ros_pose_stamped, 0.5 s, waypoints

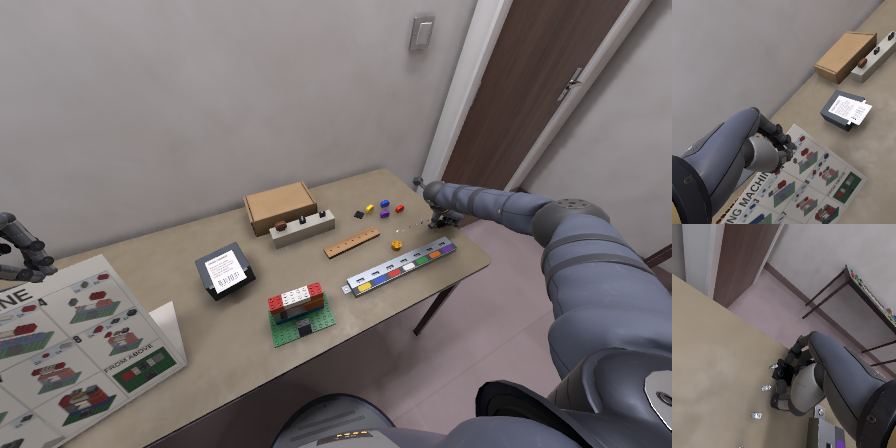R 603 -526 -5, 0 0 -100, 17 -99 0, 16, tips 17 25 106, 17 67 107, 6 44 70, -10 40 62, -21 39 56. L 397 360 321, 0 0 -100, -100 0 0, 0, tips 15 -41 124, 23 -50 125, 6 -49 125, -10 -41 60, -22 -40 55. Base. Head -13 46. Camera 128 -18 599, 68 -16 -72, -23 -97 0
right_pose: {position: {x: 0.6027, y: -0.5261, z: -0.0045}, orientation: {x: 0.997, y: 0.083, z: 0.001, w: 0.002}}
right_gripper: {position: 0.0156}
right_thumb: {thumb_x: 0.0167, thumb_y: 0.0248, thumb_z: 0.1063}
right_index: {index_x: 0.0172, index_y: 0.0674, index_z: 0.1072}
right_middle: {middle_x: 0.0060, middle_y: 0.0435, middle_z: 0.0702}
right_ring: {ring_x: -0.0099, ring_y: 0.0402, ring_z: 0.0622}
right_little: {little_x: -0.0209, little_y: 0.0392, little_z: 0.0560}
left_pose: {position: {x: 0.3972, y: 0.3599, z: 0.3212}, orientation: {x: -0.707, y: 0.707, z: -0.001, w: 0.000}}
left_gripper: {position: 0.0000}
left_thumb: {thumb_x: 0.0150, thumb_y: -0.0412, thumb_z: 0.1235}
left_index: {index_x: 0.0234, index_y: -0.0500, index_z: 0.1252}
left_middle: {middle_x: 0.0059, middle_y: -0.0495, middle_z: 0.1246}
left_ring: {ring_x: -0.0098, ring_y: -0.0411, ring_z: 0.0602}
left_little: {little_x: -0.0216, little_y: -0.0403, little_z: 0.0548}
base: {forward: 0.0000, left: 0.0000, turn_left: 0.000}
head: {pan: -0.231, tilt: 0.800}

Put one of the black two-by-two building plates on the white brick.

right_pose: {position: {x: 0.6023, y: -0.5257, z: 0.0116}, orientation: {x: 0.996, y: 0.086, z: 0.001, w: 0.003}}
right_gripper: {position: 0.0007}
right_thumb: {thumb_x: 0.0174, thumb_y: 0.0316, thumb_z: 0.1044}
right_index: {index_x: 0.0187, index_y: 0.0590, index_z: 0.1044}
right_middle: {middle_x: 0.0060, middle_y: 0.0436, middle_z: 0.0652}
right_ring: {ring_x: -0.0098, ring_y: 0.0411, ring_z: 0.0580}
right_little: {little_x: -0.0209, little_y: 0.0398, little_z: 0.0534}
left_pose: {position: {x: 0.3975, y: 0.3597, z: 0.3212}, orientation: {x: -0.707, y: 0.707, z: -0.001, w: 0.000}}
left_thumb: {thumb_x: 0.0151, thumb_y: -0.0444, thumb_z: 0.1226}
left_index: {index_x: 0.0233, index_y: -0.0478, index_z: 0.1246}
left_middle: {middle_x: 0.0061, middle_y: -0.0485, middle_z: 0.1240}
left_ring: {ring_x: -0.0099, ring_y: -0.0411, ring_z: 0.0595}
left_little: {little_x: -0.0207, little_y: -0.0402, little_z: 0.0542}
base: {forward: 0.0000, left: 0.0000, turn_left: -0.001}
